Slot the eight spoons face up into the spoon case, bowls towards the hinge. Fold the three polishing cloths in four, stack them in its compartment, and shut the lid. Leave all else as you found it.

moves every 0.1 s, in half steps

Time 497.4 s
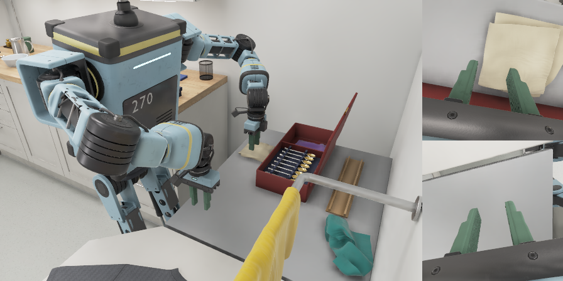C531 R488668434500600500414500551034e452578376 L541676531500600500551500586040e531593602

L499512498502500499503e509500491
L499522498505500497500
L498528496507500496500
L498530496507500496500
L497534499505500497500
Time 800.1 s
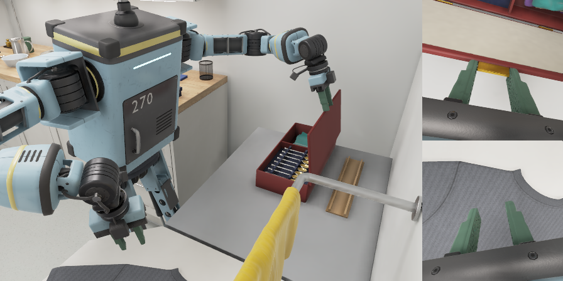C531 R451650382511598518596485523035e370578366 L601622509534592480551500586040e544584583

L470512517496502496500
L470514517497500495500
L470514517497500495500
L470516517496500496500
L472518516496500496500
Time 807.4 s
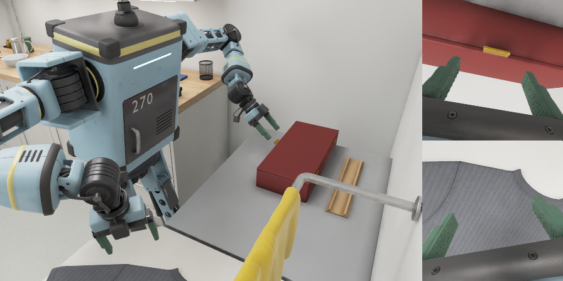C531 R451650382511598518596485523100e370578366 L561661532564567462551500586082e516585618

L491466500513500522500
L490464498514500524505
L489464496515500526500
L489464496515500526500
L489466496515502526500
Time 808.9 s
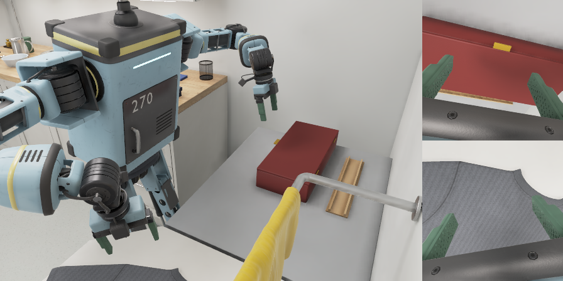C531 R451650382511598518596485523100e370578366 L554639530520597487552500586100e525583612

hold
L500502500
hold
hold
hold
hold
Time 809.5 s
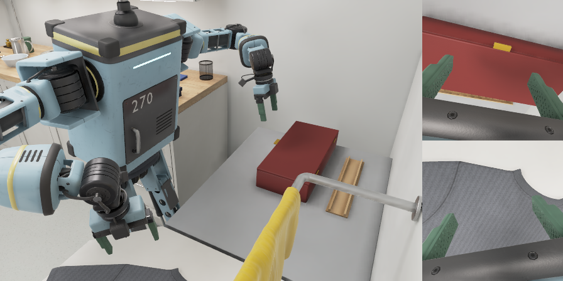C531 R451650382511598518596485523100e370578366 L554639530520597487552500586100e525583612

hold
hold
hold
hold
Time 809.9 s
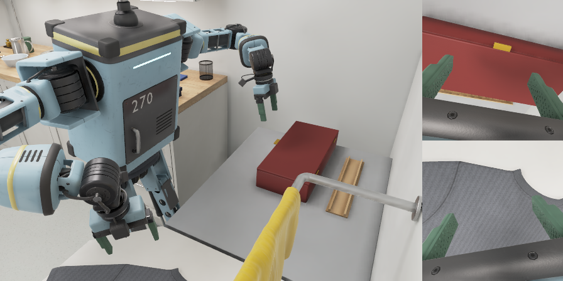C531 R451650382511598518596485523100e370578366 L554639530520597487552500586100e525583612

hold
hold
hold
hold
hold
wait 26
done
